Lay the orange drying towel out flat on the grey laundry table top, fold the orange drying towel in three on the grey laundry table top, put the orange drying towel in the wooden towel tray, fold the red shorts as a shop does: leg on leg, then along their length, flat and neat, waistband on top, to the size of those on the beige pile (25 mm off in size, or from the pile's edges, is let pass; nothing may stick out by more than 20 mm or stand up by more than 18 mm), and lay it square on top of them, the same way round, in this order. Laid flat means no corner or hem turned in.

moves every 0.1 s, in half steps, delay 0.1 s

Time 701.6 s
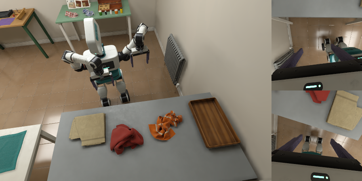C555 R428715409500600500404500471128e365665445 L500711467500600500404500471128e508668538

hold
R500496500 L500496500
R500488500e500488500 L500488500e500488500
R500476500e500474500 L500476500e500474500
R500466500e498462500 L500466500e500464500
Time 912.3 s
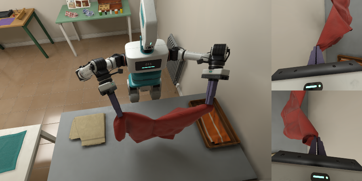C555 R474654316535564431497427431004e407661397 L587653330484564425480572566002e632661424

R484506456499498496500 L531508462496500501500
R489504472 L519504476
hold
L502498502500500500500
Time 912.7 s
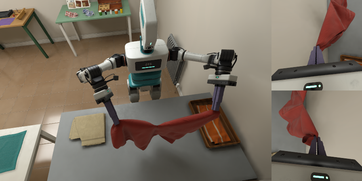C555 R471655308537563432497427432004e408663395 L593655324483563424479573565002e632664423

hold
hold
hold
hold
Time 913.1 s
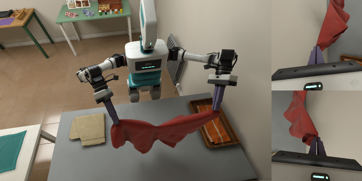C555 R471655308537563431497427432004e408663395 L593655324482563424479573565002e632664423

R504518488 L500518488500500500500
R507538475502500500500 L499536476502500500500
R508548469 L500546468
R506544469502500500500 L500546468502500500500
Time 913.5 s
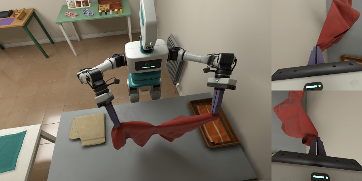C555 R472660305537563432497428431004e408665394 L593660320482564425479572566002e631665422

R506542472502500500500 L500544470502500500500
R507542477502500500500 L501544476504500501500
R502544498504498499500 L500546498506502501500e509514507
R497544526508498499500 L497544526506502503500
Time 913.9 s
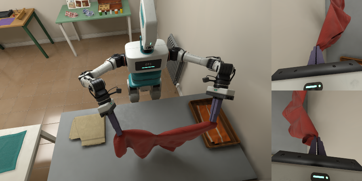C555 R474672299537566434498430429004e409670392 L593672315481566428479569569002e631670420

R495542540508498499500e471514518 L495542540508502503500
R495542542508498499500 L497542542508502503500
R493546537510496499500 L495544538510502503500
R495546538510496497500 L495546538510504503500
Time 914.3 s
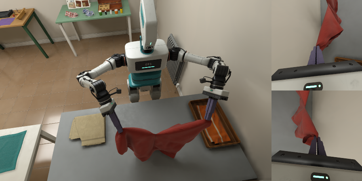C555 R473681308539569439498435424004e403674396 L591681323479570432479565573002e636675425

R494544544510498499500 L494544544510504503500
R494542550510498499500 L495544550510502503500
R493544552512496500500 L495544550512502504500
R494546550512496500500 L494544550512502504500
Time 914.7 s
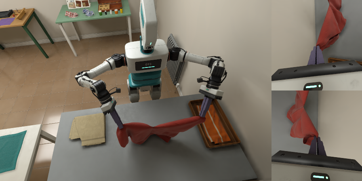C555 R471691318540573445500440420004e397678401 L590691334475574437479559578002e641679432

R494546550512498500500 L494546550512502502500
R494544550512498500500 L494546550512504502500
R494544550512496500500 L494544550512504504500
R494544550512496502500e478508527 L494544550512502504500
